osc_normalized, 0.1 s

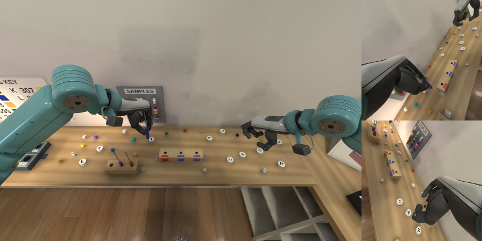R 426 -250 152, 0 0 -100, 82 57 0, 13, tips 17 27 106, 18 67 108, 7 43 74. L 433 110 211, -7 -12 -99, -86 50 0, 0, tips 15 -37 124, 16 -58 125, 7 -45 62. Base. Head 0 45. Camera 135 0 548, 71 0 -71, 0 -100 0

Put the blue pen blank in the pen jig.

[0.000, 0.000, 0.000, 0.000, 0.000, 0.000, 0.72, 0.000, 0.000, 0.000, 0.000, 0.000, 0.000, 0.000, 0.000, 0.000, 0.025, -0.130, -0.065, 0.000, 0.000, 0.000, 1.00, 0.000, 0.000, 0.000, 0.000, 0.000, 0.000, 0.000, 0.000, 0.000, 0.000, 0.000, 0.000, 0.000, 0.000]
